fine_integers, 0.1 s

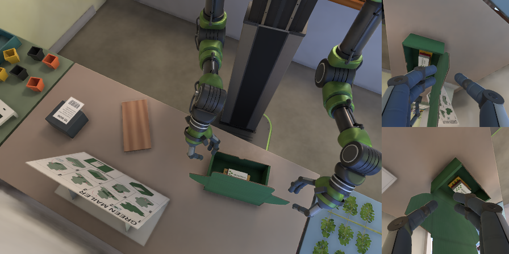R 494 -117 1064, 13 30 -95, -77 63 9, 27, tips 0 -22 145, 12 22 146, -12 22 146. L 559 198 1081, 11 -45 -88, 97 23 0, 32, tips 0 25 146, 12 -24 146, -12 -24 146. Base. Camera 820 -75 1936, -42 -13 -90, -30 95 1
49400,-11729,106402,-12188,26045,3209,2704,0,-2181,14469,1151,2229,14620,-1152,2238,14631,55920,19760,108067,16956,21387,-4168,3177,0,2499,14584,1152,-2362,14645,-1151,-2414,14647,0,0,0

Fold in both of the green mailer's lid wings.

51407,-14281,107613,-14358,24219,3712,3191,0,-2506,14581,1151,2366,14654,-1151,2375,14665,55933,19787,108056,16956,21389,-4166,3166,0,2519,14590,1151,-2397,14654,-1152,-2352,14673,3,4,1
